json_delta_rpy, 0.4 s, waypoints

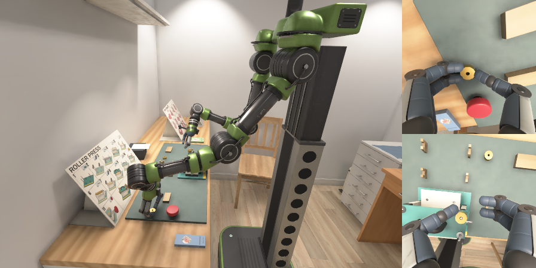R 506 -138 985, 34 3 -94, 19 -98 3, 34, tips 0 -26 130, 12 25 131, -12 25 131. L 595 298 870, 0 0 -100, -38 -93 0, 17, tips 0 17 130, 12 -17 131, -12 -17 131. Base. Camera 377 961 1510, 3 -93 -37, -100 -4 3

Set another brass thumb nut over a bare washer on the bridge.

{"right": {"position": {"x": 40.8, "y": -18.3, "z": 0.0}, "rotation": {"roll": -23.1, "pitch": -6.2, "yaw": 44.5}, "thumb": {"thumb_x": 0.0, "thumb_y": -0.1, "thumb_z": -0.1}, "index": {"index_x": 0.0, "index_y": 0.1, "index_z": -0.1}, "middle": {"middle_x": 0.0, "middle_y": 0.2, "middle_z": -0.1}}, "left": {"position": {"x": -37.1, "y": -71.6, "z": 40.0}, "rotation": {"roll": 0.1, "pitch": 0.3, "yaw": -0.1}, "grip": 0.01, "thumb": {"thumb_x": 0.0, "thumb_y": -4.0, "thumb_z": -3.2}, "index": {"index_x": 0.0, "index_y": 2.9, "index_z": -0.5}, "middle": {"middle_x": 0.0, "middle_y": 3.0, "middle_z": -2.0}}, "base": {"forward": 0.1, "left": 0.4, "turn_left": 0.0}}
